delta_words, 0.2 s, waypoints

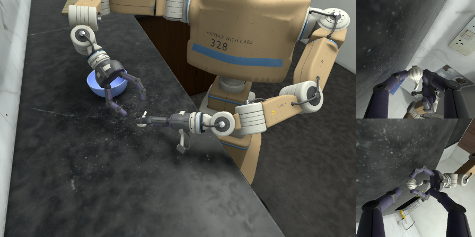R -145 451 480, 59 58 -56, 79 -56 24, 61, tips 0 -39 146, 0 39 147. L -113 489 443, -96 18 20, -26 -79 -56, 29, tips 0 23 146, 0 -23 146. Camera 1401, -1 73 68, 100 2 0

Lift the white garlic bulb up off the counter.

R right 5 up 3 tipaway 3 cw 5 tipleft 3 open 1t500500500i500500500 L near 1 tipaway 0 close 15t500494499i500509497
